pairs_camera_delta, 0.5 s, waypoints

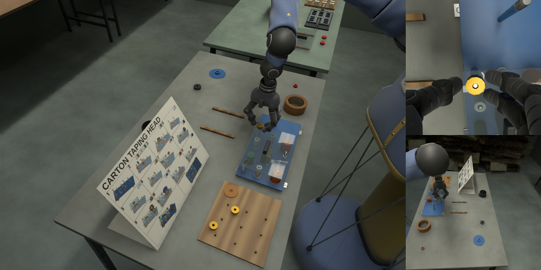R 232 -47 1153, 0 69 73, 87 36 -34, 30, tips 0 -27 176, 15 25 178, -15 26 178. Base. Camera 903, 0 -69 -73

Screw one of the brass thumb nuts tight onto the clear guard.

position x=+0 y=+3 z=-3 rotation rx=-0.3 ry=-38.4 rz=-40.7 grip=+1 thumb thumb_x=+0 thumb_y=+0 thumb_z=+0 index index_x=+0 index_y=+0 index_z=+0 middle middle_x=+0 middle_y=+0 middle_z=+0 | base forward=+0 left=+0 turn_left=+0.0
